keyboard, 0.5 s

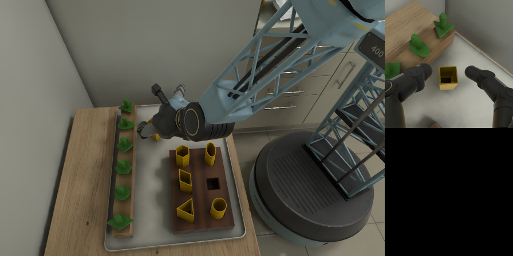R -100 595 463, -51 67 54, 70 -4 71, 51, tips 0 -38 176, 30 125 157, 0 36 178, -30 125 157. Camera 709, 2 81 58, 100 -2 0

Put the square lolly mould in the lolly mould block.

> f17 w1 x6 thumb 0 4 0 middle 0 -5 0
